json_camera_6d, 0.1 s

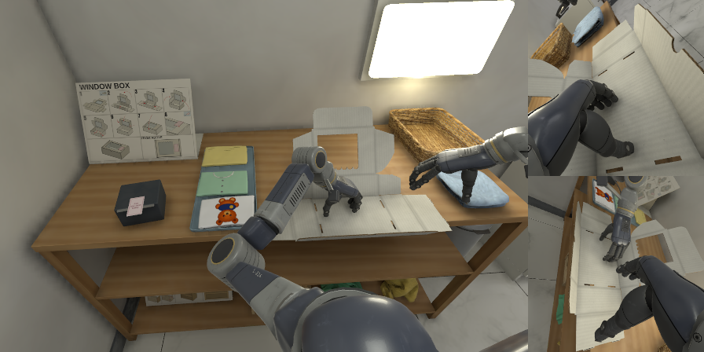R 440 38 657, 2 73 68, -91 -27 32, 96, tips 15 -12 123, 21 105 125, 4 106 125, -12 107 121, -28 103 103. L 233 105 797, 3 75 66, -98 16 -15, 74, tips 15 -2 124, 21 -91 125, 4 -92 125, -12 -92 122, -28 -93 108. Base. Camera 1400, -2 -76 -65
{"right": {"position": [0.440, 0.038, 0.657], "rotation": [-0.423, 0.624, -0.657, -0.906, -0.273, 0.324], "gripper": 0.096, "thumb": [0.015, -0.012, 0.123], "index": [0.021, 0.105, 0.125], "middle": [0.004, 0.106, 0.125], "ring": [-0.012, 0.107, 0.121], "little": [-0.028, 0.103, 0.103]}, "left": {"position": [0.233, 0.105, 0.797], "rotation": [0.216, 0.642, -0.735, -0.976, 0.162, -0.146], "gripper": 0.074, "thumb": [0.015, -0.002, 0.124], "index": [0.021, -0.091, 0.125], "middle": [0.004, -0.092, 0.125], "ring": [-0.012, -0.092, 0.122], "little": [-0.028, -0.093, 0.108]}, "base": [0.000, 0.000, 0.000]}

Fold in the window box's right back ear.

{"right": {"position": [0.455, 0.036, 0.673], "rotation": [-0.585, 0.409, -0.700, -0.808, -0.368, 0.460], "gripper": 0.096, "thumb": [0.015, -0.012, 0.123], "index": [0.021, 0.106, 0.125], "middle": [0.004, 0.106, 0.126], "ring": [-0.013, 0.107, 0.121], "little": [-0.028, 0.105, 0.102]}, "left": {"position": [0.232, 0.117, 0.806], "rotation": [0.209, 0.636, -0.743, -0.978, 0.149, -0.148], "gripper": 0.075, "thumb": [0.014, -0.004, 0.125], "index": [0.021, -0.091, 0.125], "middle": [0.004, -0.098, 0.127], "ring": [-0.012, -0.092, 0.122], "little": [-0.027, -0.094, 0.107]}, "base": [0.000, 0.000, 0.000]}
